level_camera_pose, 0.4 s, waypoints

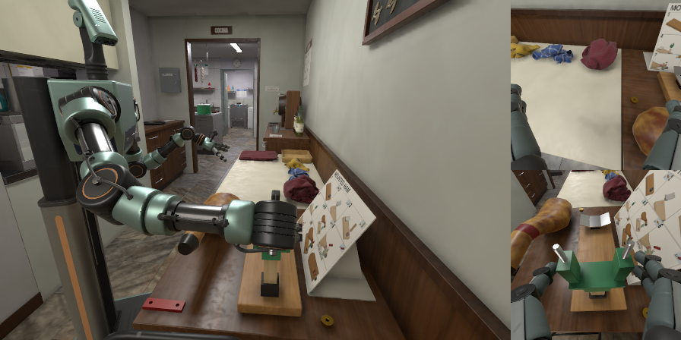R 47 333 533, 6 57 82, 100 0 -7, 110, tips 0 -65 145, 12 63 147, -12 63 147. L -141 305 1241, 85 51 9, 6 7 -100, 126, tips 0 101 127, 12 -101 130, -12 -101 130. Base. Camera 556, 0 30 95, 100 -1 0
R512583383506557582600500493110t500500500i500500500m500500500 L465576560585551509506507400126t500500500i500500500m500500500 B500500500

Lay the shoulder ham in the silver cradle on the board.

R511579378505557582600500494115t500498500i500503500m500502500 L465576560586551509506507400126t500501499i500499499m500499499 B501500500
